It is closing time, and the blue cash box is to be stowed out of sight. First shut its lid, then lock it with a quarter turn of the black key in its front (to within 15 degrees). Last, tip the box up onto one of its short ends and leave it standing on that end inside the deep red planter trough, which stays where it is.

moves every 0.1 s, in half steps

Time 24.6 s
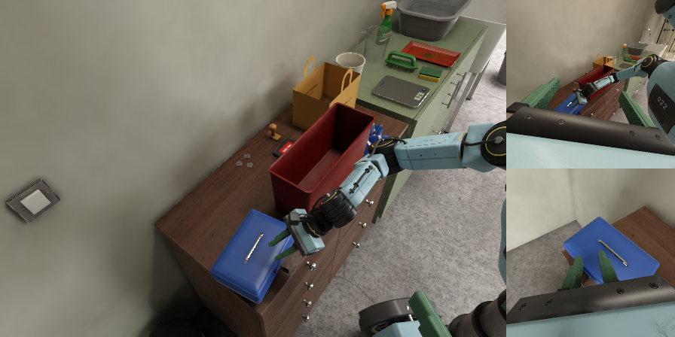C548 R493702355428568485459476588030e583681418 L547593285490524597595530503110e570648203

R473510516505474473500
R473512519505474473500
R474512520507474474500
R477512523507474474500
R479512524507474474500
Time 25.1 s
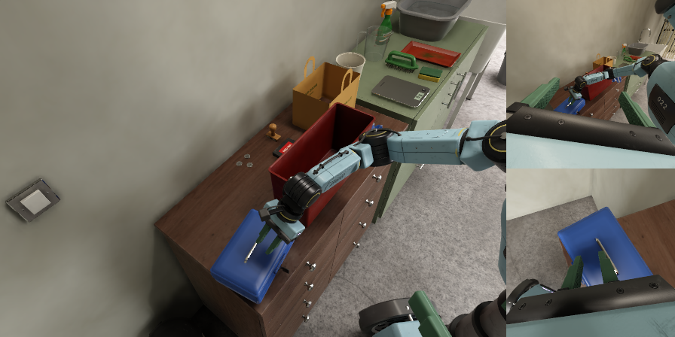C548 R486705361452584475434484574030e573672418 L547593285490524597595530503110e570648203

R480512528507472474500
R482514529507474474500
R482514529508474475500
R480514528507474477500
R482510527506476478500
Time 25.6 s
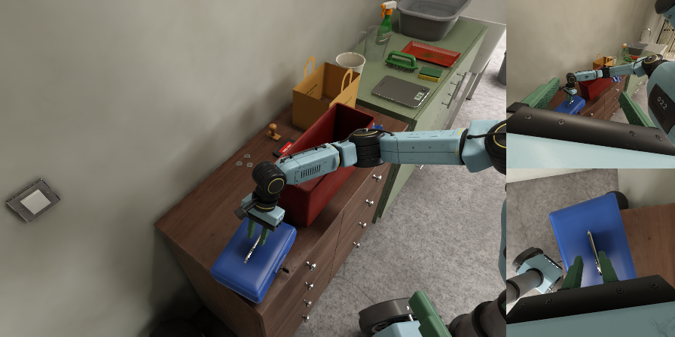C548 R480709369479594473416497555030e563665411 L547593285490524597595530503110e570648203

R488506519505486486500
R496502510502494494500
hold
R500500500
hold
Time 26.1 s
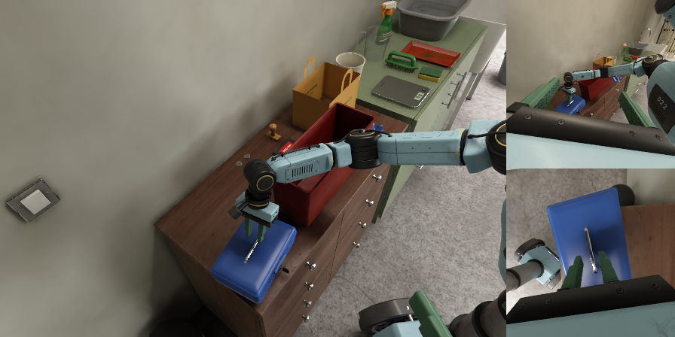C548 R480709370484595473414500550030e559662408 L547593285490524597595530503110e570648203

hold
R498520496
R497540492
R495550488
R492544488
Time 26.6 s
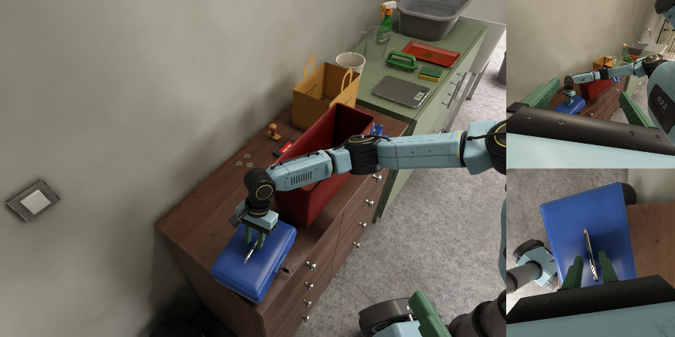C548 R479717369485595473414500550030e559664405 L547593285490524597595530503110e570648203

R497528495
hold
hold
R500500500
R500500500500500500470
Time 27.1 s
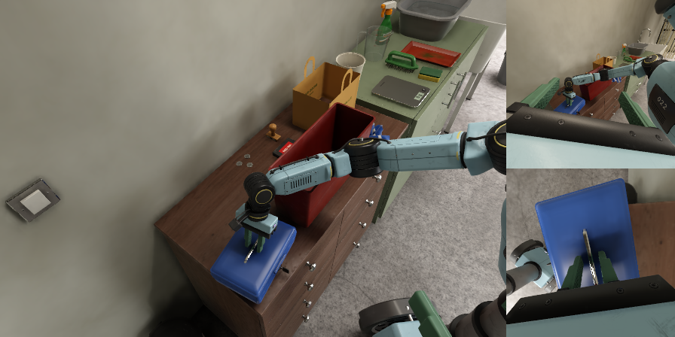C548 R478720368484595473414500550030e559666403 L547593285490524597595530503110e570648203

hold
R500500500
hold
R500496500500502500500
R501480499500510500500
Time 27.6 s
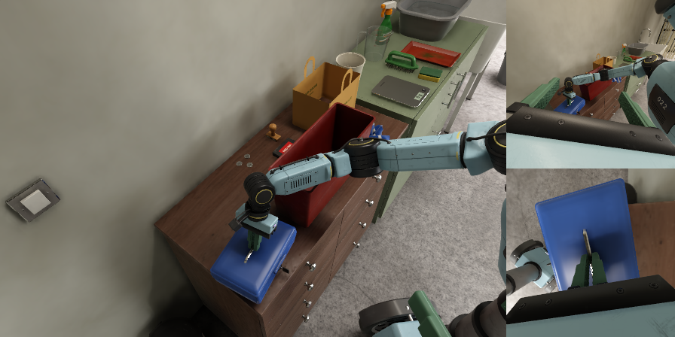C548 R478720368484595473414500551008e559666404 L547593285490524597595530503110e570648203

R503464497500520500500
R505464494500528500500
R509476490499532501500e510498519
R515484489499534501500
R515484489499534501500
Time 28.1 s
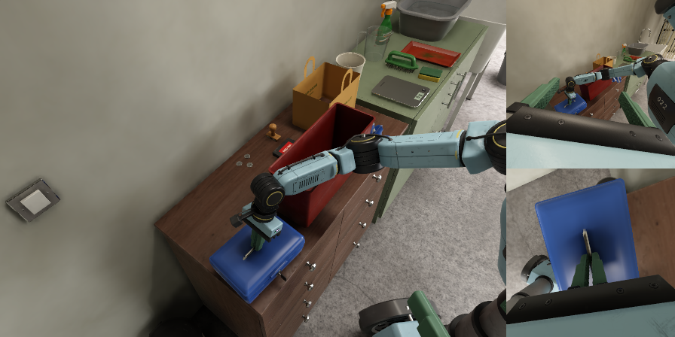C548 R481715366477595479433500574008e562666408 L547593285490524597595530503110e570648203

R516488488499532501500
R518492489500532500500
R516492491500534500500
R515492489497534500500
R518494489497534500500
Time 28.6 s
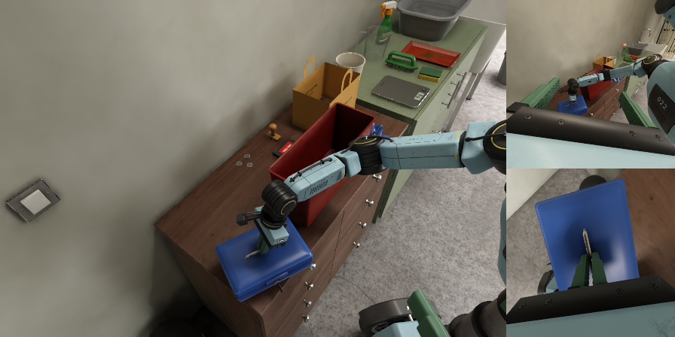C548 R485715363472595487460500592008e564669409 L547593285490524597595530503110e570648203

R518492489500534500500
R518494489500532500500
R516492488500532500500
R516494491500534500500
R518492489500534500500
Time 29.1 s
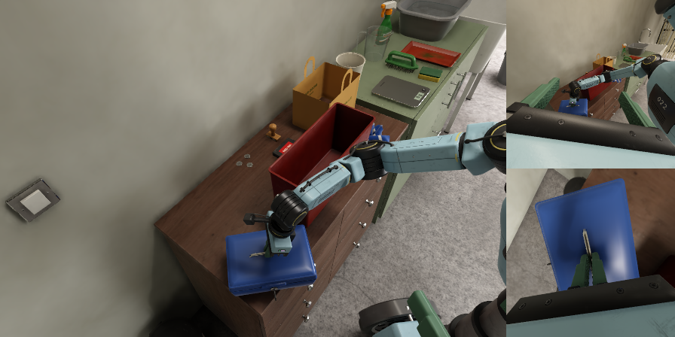C548 R489715361470595498492500600008e565672407 L547593285490524597595530503110e570648203

R519492490499534501500
R518492489499534501500
R516498491500534500500
R516504491500530500500
R511514494500522500500
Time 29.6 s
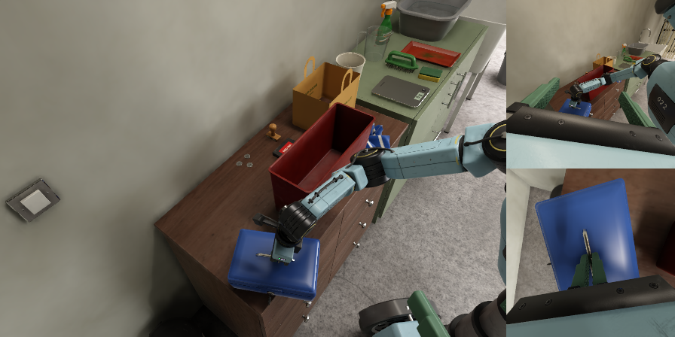C548 R493717358470595507523500597008e566676403 L547593285490524597595530503110e570648203

R505518497500512500500
R503510500
R503500500
hold
hold
R501504499500502500540
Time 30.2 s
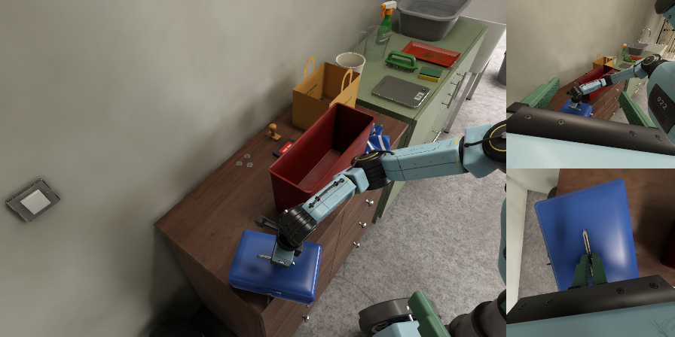C548 R493720358470595508526500597008e567677402 L547593285490524597595530503110e570648203

R500496500501502501540
R501472501502498510540
R503450500503496521540
R513456498504496528540e519498533
R522474493505496534540e528506535
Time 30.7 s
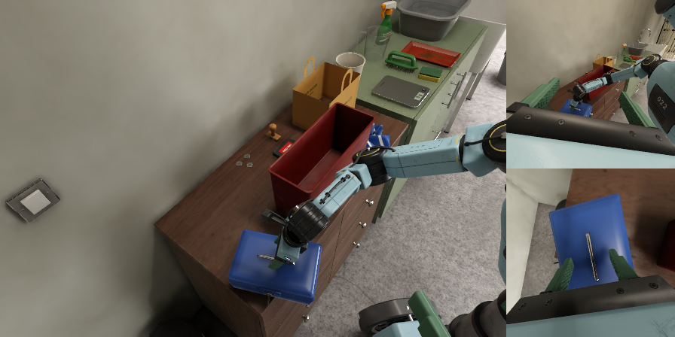C548 R494712358457590509525502597073e569677406 L547593285490524597595530503110e570648203

R526484491505494537536
R528488490505494537500
R528486490505496537500
R529486491505496537500
R529484491506494535500
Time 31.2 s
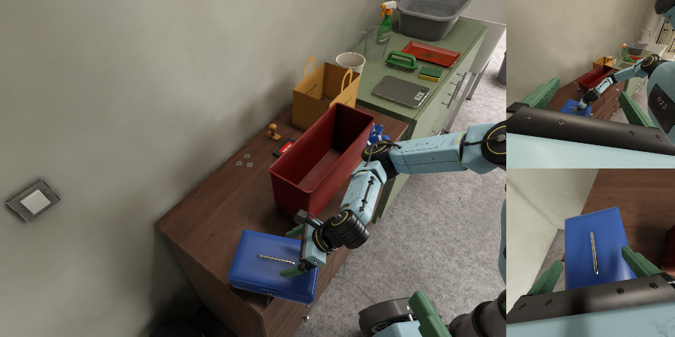C548 R502707355429570510519505598109e578681414 L547593285490524597595530503110e570648203

R529484491509494535500
R531488490512492532500
R532492494516490530500
R531494495523490526500
R530498497529488518500e510500506
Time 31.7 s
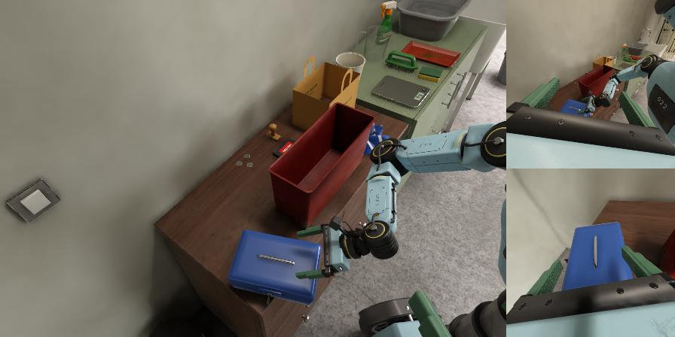C548 R511704353412545511510496599109e586684417 L547593285490524597595530503110e570648203

R527504500532488512500e505496507
R524506503535490509500
R523508501534490506500
R524506500534490506500
R524506500534490506500
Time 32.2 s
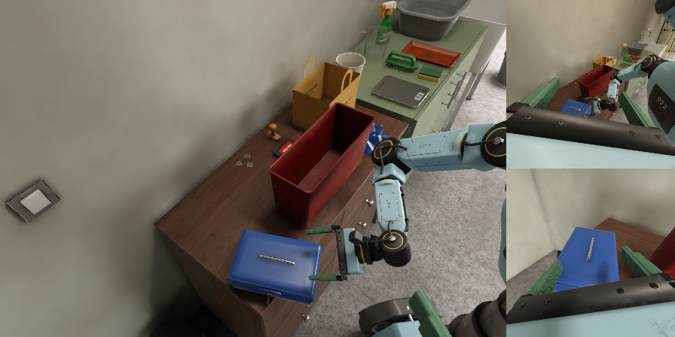C548 R517706353407533514502466594109e587684418 L547593285490524597595530503110e570648203

R524508500534490506500
R523508501534488506500
R523508501534488506500e500496506
R524506500534490506500e499496504
R524506500534490506500
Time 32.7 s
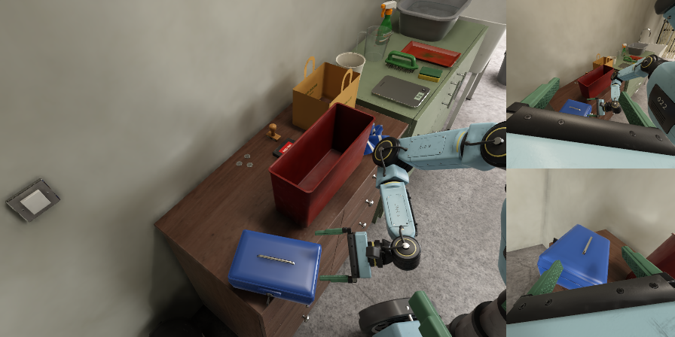C548 R524708353404523513496437578109e588684419 L547593285490524597595530503110e570648203

R524506500534490506500
R524508500534490506500
R524508500534490506500
R524508500534490506500
R521514497534488506500
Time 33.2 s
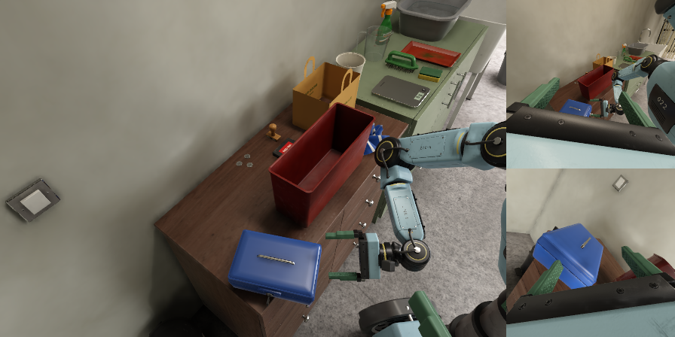C548 R531710353401513510494415553109e590684420 L547593285490524597595530503110e570648203

R515522498534488506500e499498501
R510534498534490506500e496502496
R504544498534490506500
R500554497534490506500
R499560499534490506500
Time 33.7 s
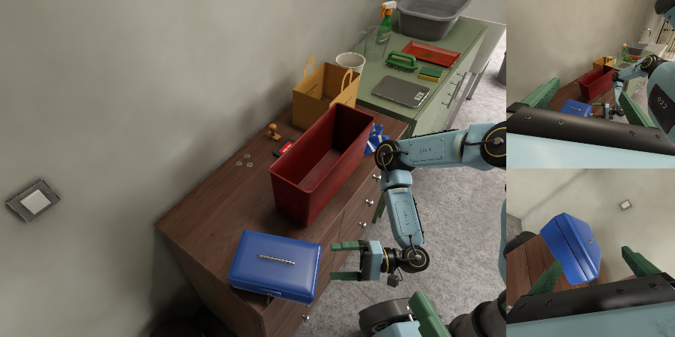C548 R533720353400504502497403522109e590685419 L547593285490524597595530503110e570648203

R497560497533488505500
R497556497530490505500
R500536497520494504500
R500514500
R500502500501500499500
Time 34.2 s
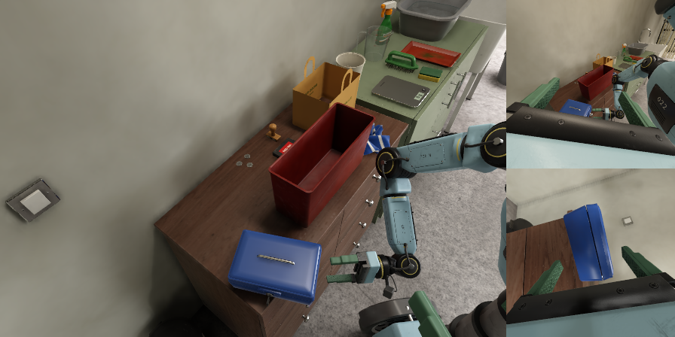C548 R533731352400499496501400500109e590688416 L547593285490524597595530503110e570648203

hold
hold
R466500496e480494490
R433500491
R418500486
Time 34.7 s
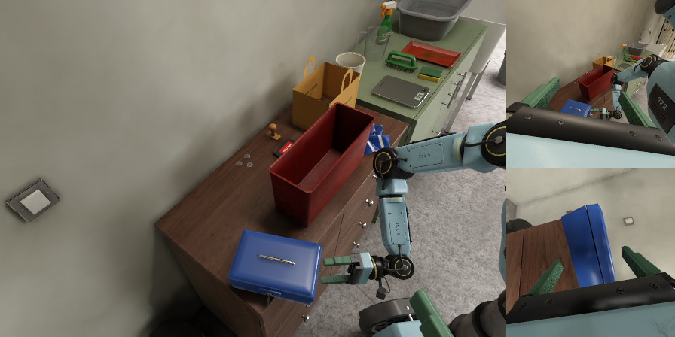C548 R526731351400500496500400500109e587687414 L547593285490524597595530503110e570647203

R424500489500502500500
R436498494
R449500497
R469500499
hold
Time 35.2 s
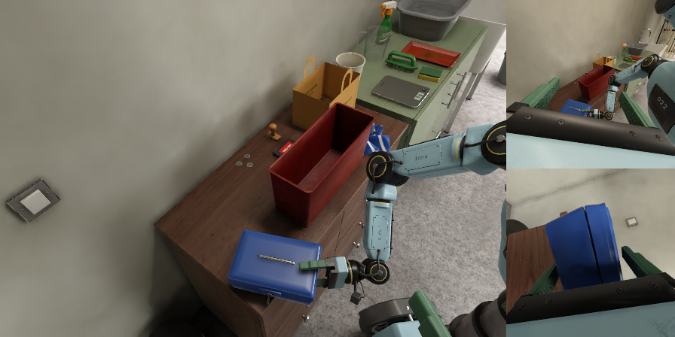C548 R510731349400500497500400500109e582687410 L547593285490524597595530503110e570648203

hold
hold
R501500501500500500460
R500500500500500500460
R500500500500500500460
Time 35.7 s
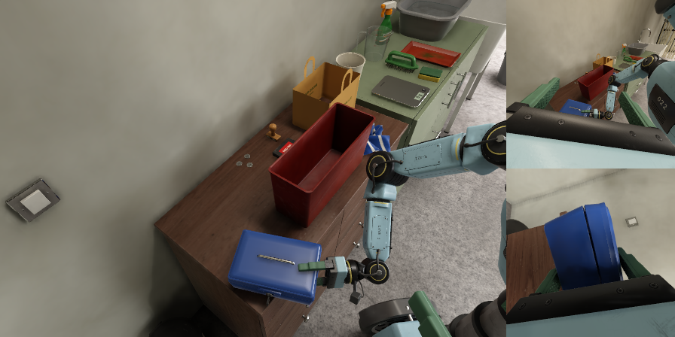C548 R510731349400500497500400500083e582687410 L547593285490524597595530503110e570648203

R500500500500500500460
R500500500500500500490
R500500500500500500490
R500494500500500500490
R500472500e491486510
R499444499499500499500e487472523
R490412499495502493500e486462533
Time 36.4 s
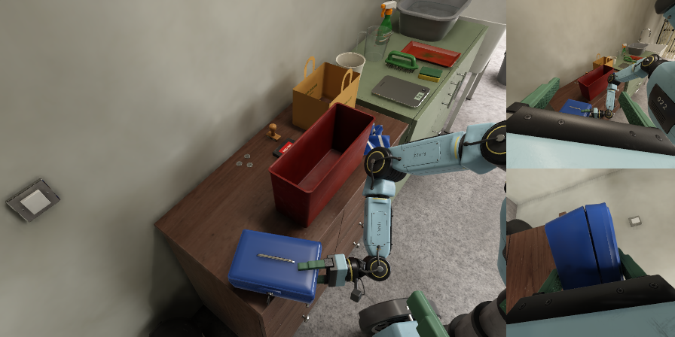C548 R510727349400506497494400502082e580683413 L547593285490524597595530503110e570648203

R482390502491506489500e485458535
R479384503488508484500e481452531
R480388498485508481500e477454520
R480388498485508481500e474452514
R482390500485506481500e472452510
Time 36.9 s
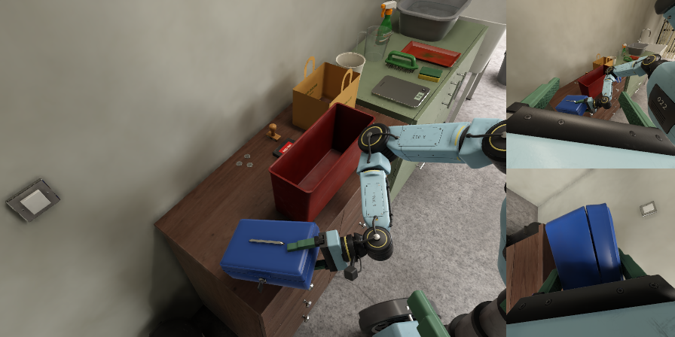C548 R506700350405532501468407516082e575670421 L547593285490524597595530503110e570648203

R482390502485508481500e469448507
R481390507486508480500e469446505
R480388514488508481500e473442506
R480392520488508481500e476440506
R480392525488508481500e481440507
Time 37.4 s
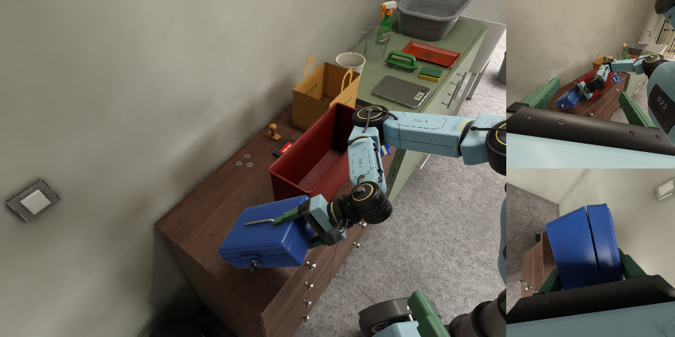C548 R501673353419559501444424533083e567654423 L547593285490524597595530503110e570647203

R481394534488508481500e488442511
R481394542486508482500e492442509
R483398546488508481500e493448507
R483398549488508481500e495450506
R485402553489508482500e496450504
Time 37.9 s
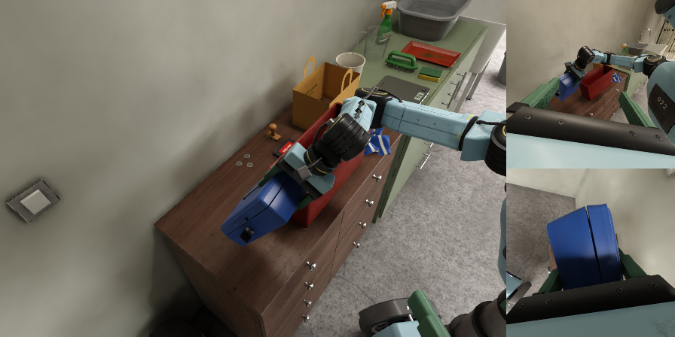C548 R496648364438578495429447547083e564639424 L547593285490524597595530503110e570647203

R489406560489506482500e499454504
R500412569488506481500e503454508
R514424577488508481500e518452522 Le499500501
R531440586490508481500e538452536
R545456591491506484500e555458549
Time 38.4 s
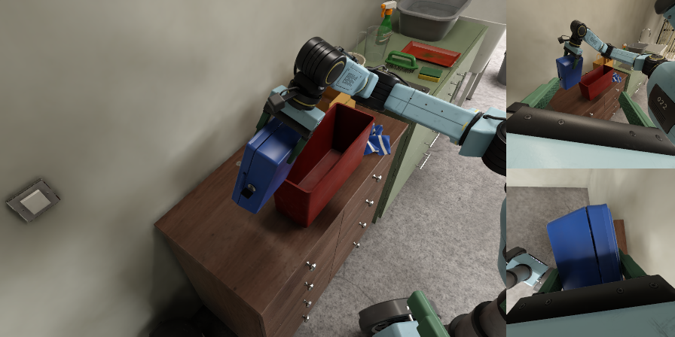C548 R498628383457589488423470557082e567626428 L547593285490524597595530503110e570648203

R556474593492506488500e563478553
R563488591494504489500
R568496590495504488500
R569500588495504488500
R567500587497504489500
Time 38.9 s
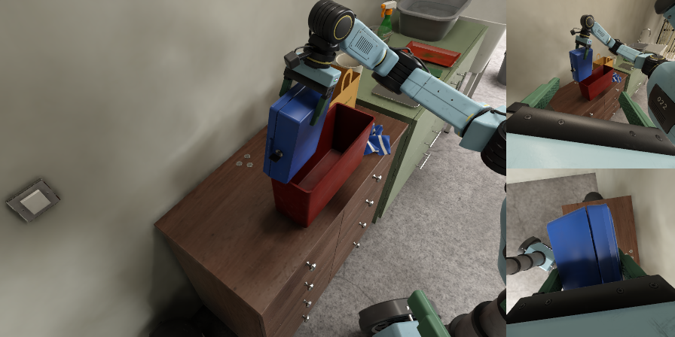C548 R514626408468593482422485561082e584624441 L547593285490524597595530503110e570648203

R569500588497502489500
R569498588494502489500
R567500587494504489500
R561498579494504489500
R540496549498502493500
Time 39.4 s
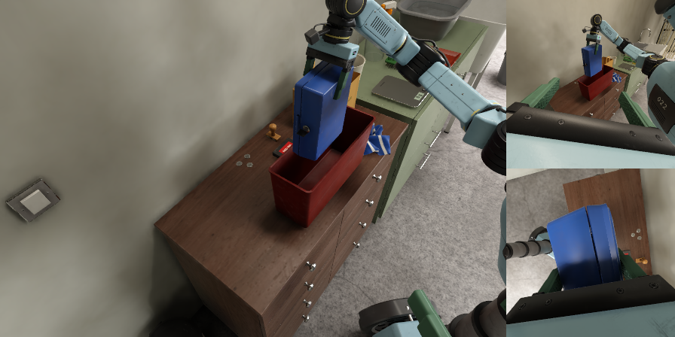C548 R532628431478595477423497564082e601625448 L547593285490524597595530503110e570648203

R517494517
hold
hold
hold
hold
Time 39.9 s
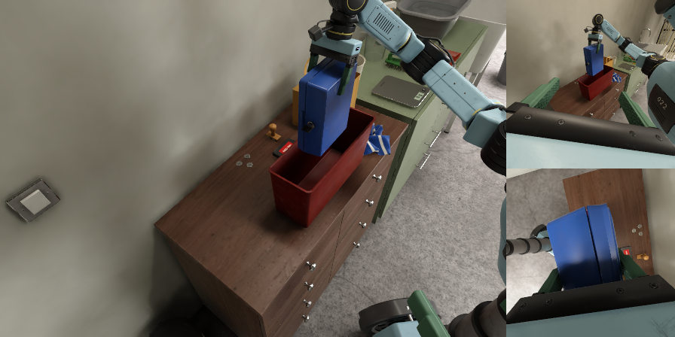C548 R534629434479595477423498564082e603624449 L547593285490524597595530503110e570648203

hold
hold
hold
R503490497499500499500
hold
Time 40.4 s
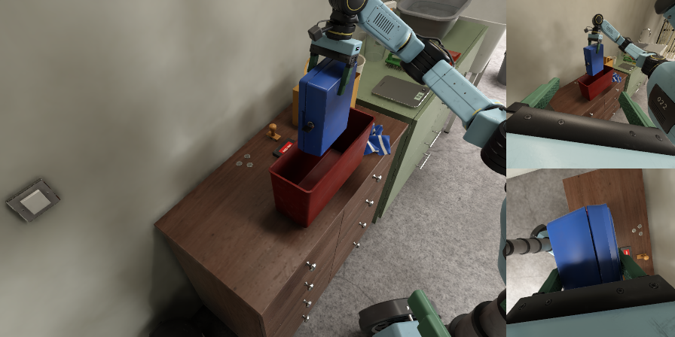C548 R534628434479595477423499564082e603624449 L547593285490524597595530503110e570648203

hold
hold
hold
R501532496501500501500
R501570493
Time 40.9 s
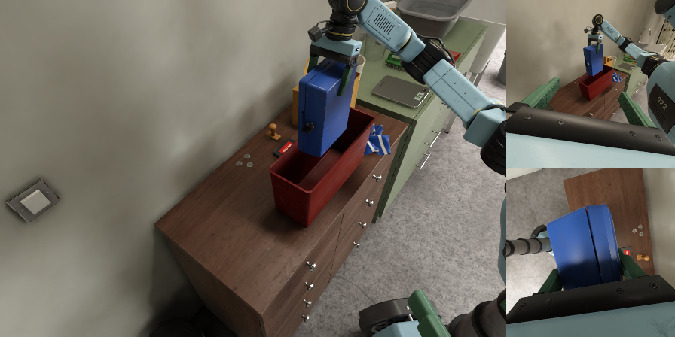C548 R533631433478595477423498564082e605625449 L547593285490524597595530503110e570648203

R504586496500500500500
R504584498500500500500
R503584497501500501500
R501582496
R503580497
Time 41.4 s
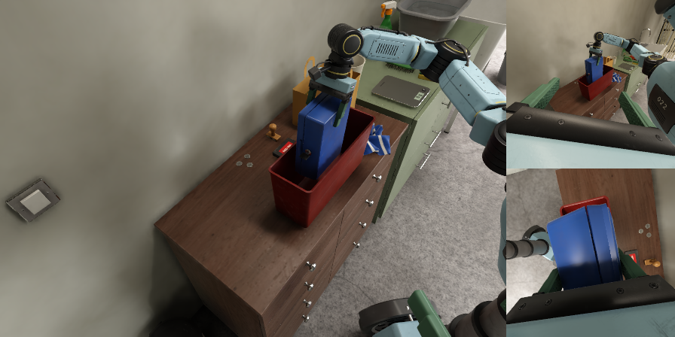C548 R533656432475594477423495564082e618626451 L547593285490524597595530503110e570648203

R503578500501500499500
R503576500503500500500
R503574500
R503572500
R501566501501500501500
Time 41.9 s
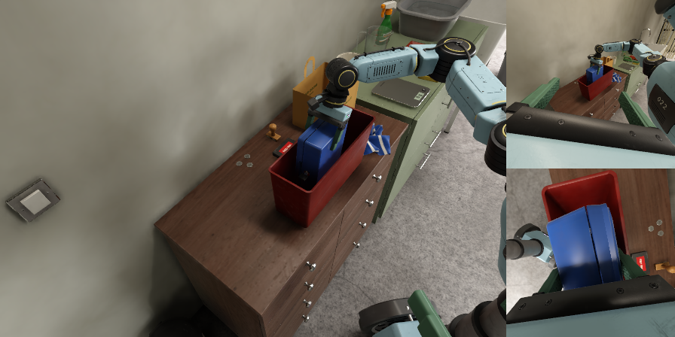C548 R533679432475594478423494564082e621626451 L547593285490524597595530503110e570648203

R501550501
R503532500
R503524497
R501520499
R501508501
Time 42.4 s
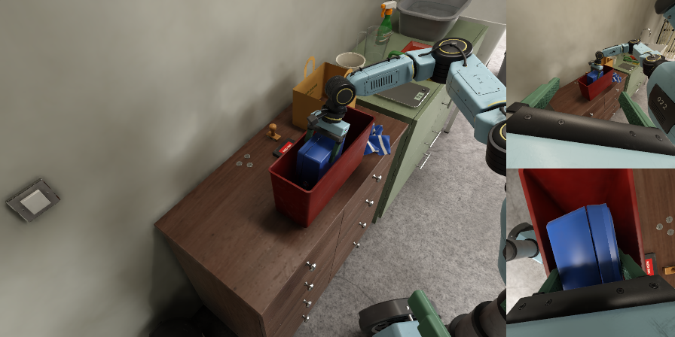C548 R533691432474594479423493564082e621627451 L547593285490524597595530503110e570648203

hold
R503496500
hold
R501502499500500500513
hold
hold
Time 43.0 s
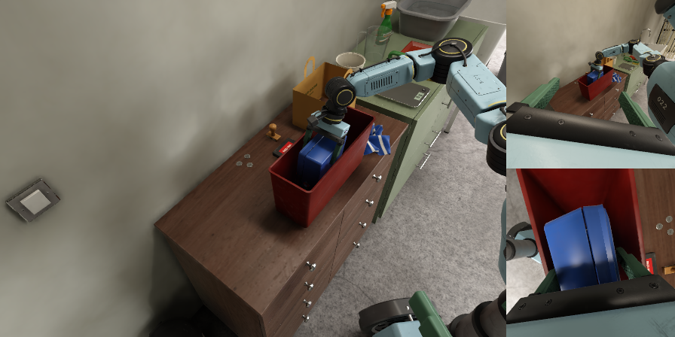C548 R533691432474594480423493564096e621627451 L547593285490524597595530503110e570648203

hold
R499498501
R501474501
R504448498
R505432497
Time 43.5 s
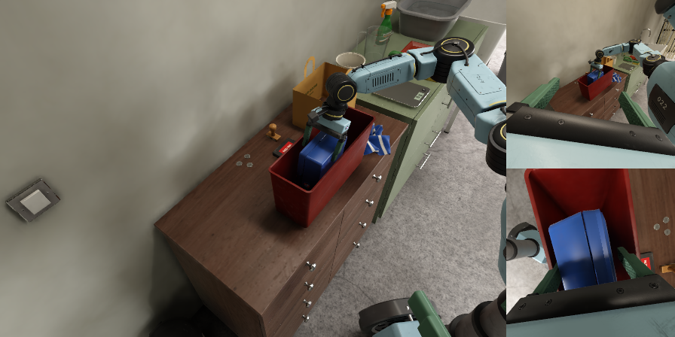C548 R533686432474594480423493564095e622626451 L547593285490524597595530503110e570648203

R507426493e507500501
R517420483e513502501
R528414477
R537414471
R537420471
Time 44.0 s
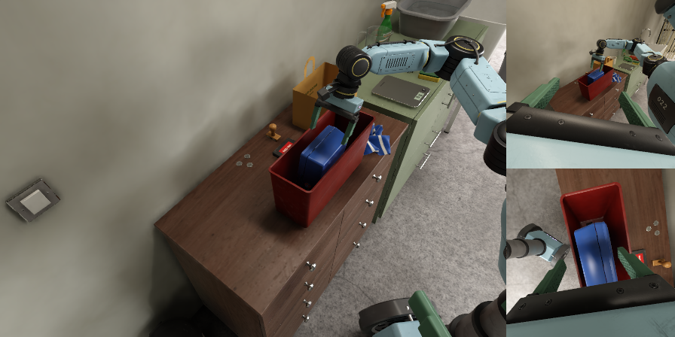C548 R539664427474594479423493564095e626626451 L547593285490524597595530503110e570648203

R523448480
R508482491
R500498497
hold
hold
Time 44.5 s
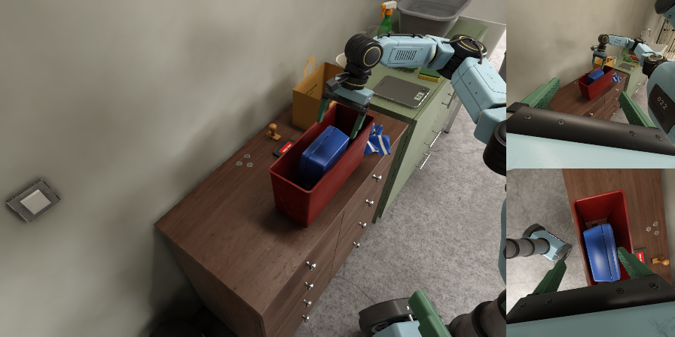C548 R542657424474594479423493564095e627625451 L547593285490524597595530503110e570648203

hold
hold
R500502503
R499502504
hold
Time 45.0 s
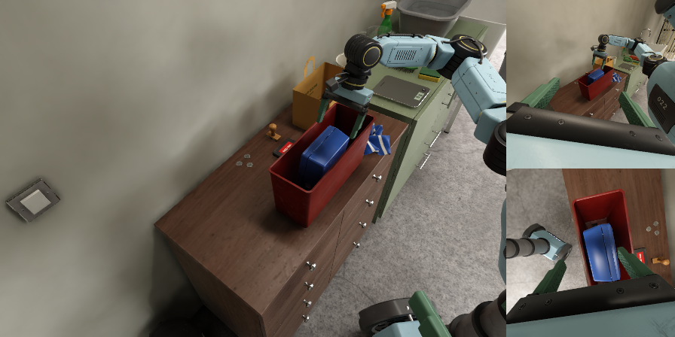C548 R542657425474594479423493564095e627625451 L547593285490524597595530503110e570648203

hold
hold
hold
hold
hold
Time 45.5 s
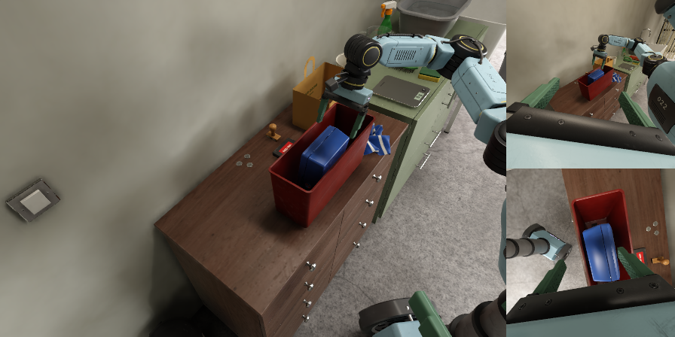C548 R542657425474594479423493564095e627625451 L547593285490524597595530503110e570648203

hold
hold
hold
hold
hold
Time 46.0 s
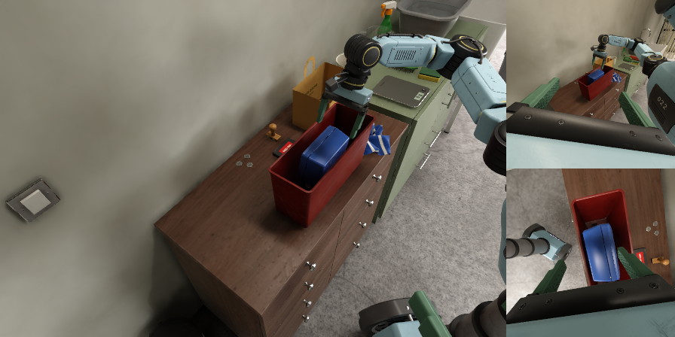C548 R542657425474594479423493564095e627625451 L547593285490524597595530503110e570648203

done
